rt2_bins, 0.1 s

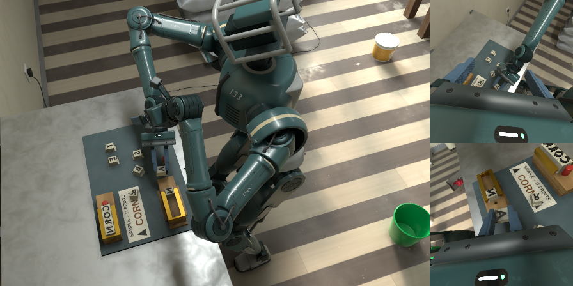R 377 65 91, 15 76 -63, 98 -19 0, 27. L 372 50 350, 36 -65 -67, -92 -37 -13, 110. Base. Camera 440 861 1231, -19 -58 -79, -95 30 0

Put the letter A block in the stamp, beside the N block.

0 127 136 128 128 128 140 255 128 128 128 128 128 128 0 128 128 128
